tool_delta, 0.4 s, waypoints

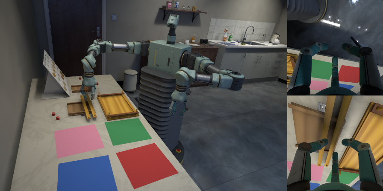R -317 609 1202, 1 100 1, 99 -1 17, 42, tips 0 -29 147, 25 14 146, -25 15 146. L 252 576 1018, 0 100 0, 93 0 -37, 42, tips 0 29 147, 25 -15 147, -25 -14 147. Base. Camera 693, 4 43 90, 100 -9 0

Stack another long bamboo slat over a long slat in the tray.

R473474525501499473500t500500500i500500500m500500500 L500500500500500500501t500500500i500500500m500500500 B500500500
